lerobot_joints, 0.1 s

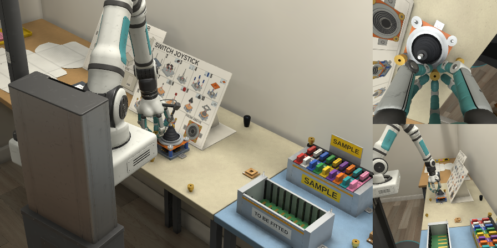R joints -23 32 126 -17 21 -103, 450 136 878, 6 -9 -99, -78 61 -10, 27, tips 0 -21 146, 20 -6 146, 13 17 146, -13 17 146, -20 -6 146. Torso joints 746. Base. Camera -980 -1042 2034, 69 50 -52, 59 -81 0
{"j1.pos": -22.8, "j2.pos": 32.2, "j3.pos": 126.3, "j4.pos": -16.9, "j5.pos": 21.0, "j6.pos": -103.2, "grip.pos": 17, "thumb_x.pos": 0.0, "thumb_y.pos": -21.0, "thumb_z.pos": 146.1, "index_x.pos": 19.8, "index_y.pos": -6.4, "index_z.pos": 146.1, "middle_x.pos": 12.9, "middle_y.pos": 17.0, "middle_z.pos": 146.5, "ring_x.pos": -12.7, "ring_y.pos": 17.3, "ring_z.pos": 146.2, "little_x.pos": -19.8, "little_y.pos": -6.4, "little_z.pos": 146.0, "t1.pos": 746.0, "forward.pos": 0.0, "left.pos": 0.0, "turn_left.pos": 0.0}

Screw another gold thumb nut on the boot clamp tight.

{"j1.pos": -22.8, "j2.pos": 32.1, "j3.pos": 126.5, "j4.pos": -17.0, "j5.pos": 20.6, "j6.pos": -102.0, "grip.pos": 13, "thumb_x.pos": 0.0, "thumb_y.pos": -17.5, "thumb_z.pos": 146.1, "index_x.pos": 16.3, "index_y.pos": -5.4, "index_z.pos": 146.1, "middle_x.pos": 10.4, "middle_y.pos": 13.5, "middle_z.pos": 146.5, "ring_x.pos": -10.7, "ring_y.pos": 14.8, "ring_z.pos": 146.2, "little_x.pos": -16.8, "little_y.pos": -5.4, "little_z.pos": 146.0, "t1.pos": 746.0, "forward.pos": 0.0, "left.pos": 0.1, "turn_left.pos": 0.0}
